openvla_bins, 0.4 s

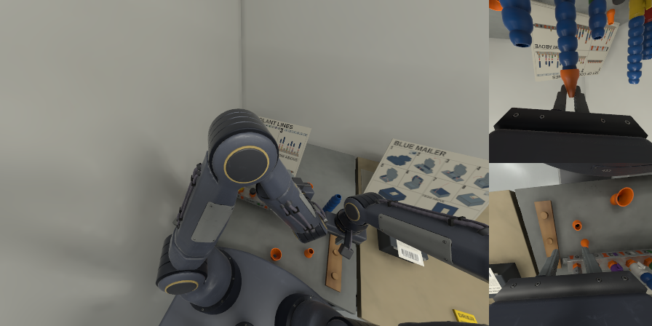R 291 256 559, 0 66 75, -92 -30 27, 45. L 154 38 607, -6 -57 82, -99 -9 -13, 13. Base. Camera 742, 0 -66 -75

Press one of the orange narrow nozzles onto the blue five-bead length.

128 128 127 128 128 128 104 128 134 134 128 128 128 0 128 128 128
